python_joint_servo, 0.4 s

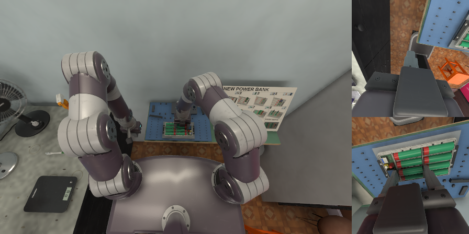R joints -26 38 44 80 1 19 -155, 403 -23 936, 0 0 -100, -1 100 0, 69. L joints 12 26 35 119 -22 0 10, 315 242 985, 0 0 -100, 1 -100 0, 0. Torso joints 867. Base. Camera 10 3 1727, 50 1 -86, 3 -100 0
right.servo_j([-0.449, 0.656, 0.767, 1.390, 0.009, 0.328, -2.712])
right.gripper.move(0.069)
left.servo_j([0.208, 0.448, 0.619, 2.077, -0.376, -0.006, 0.176])
left.gripper.move(0.000)
torso.move(0.867)
base.move(0.000, 0.000, 0.000)

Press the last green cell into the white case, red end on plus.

right.servo_j([-0.447, 0.636, 0.765, 1.404, 0.015, 0.336, -2.719])
